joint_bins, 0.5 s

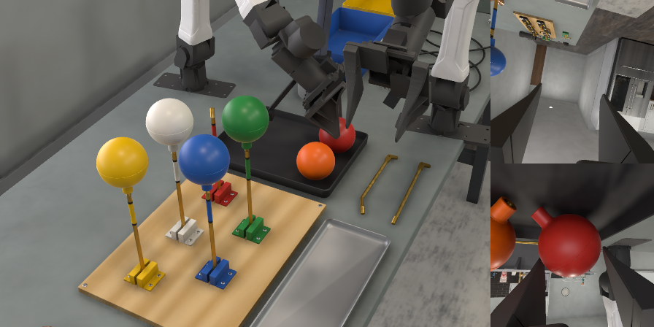R joints 63 7 122 5 68 -34, 214 100 61, -4 76 -65, -96 -20 -18, 75. L joints 9 -6 101 19 91 1, 501 233 269, 91 -13 -40, 14 99 -1, 75. Camera 1339 393 842, -73 -32 -60, -37 93 -4

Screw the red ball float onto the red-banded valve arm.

127 140 134 111 127 127 255 128 128 128 128 128 128 254
